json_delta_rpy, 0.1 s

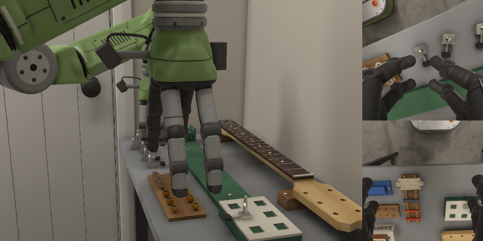R 371 -114 1055, 0 0 -100, 0 100 0, 126, tips 18 -74 147, 18 74 147, -18 74 147, -18 -74 147. L 436 385 934, 0 -1 -100, 39 92 0, 18, tips 18 17 147, 18 -17 147, -18 -17 146, -18 17 146. Base. Camera 258 -579 1222, 23 94 -24, 97 -24 0

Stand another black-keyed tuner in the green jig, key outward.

{"left": {"position": {"x": 0.4, "y": -2.0, "z": -8.1}, "rotation": {"roll": 0.1, "pitch": 0.5, "yaw": -2.0}}}
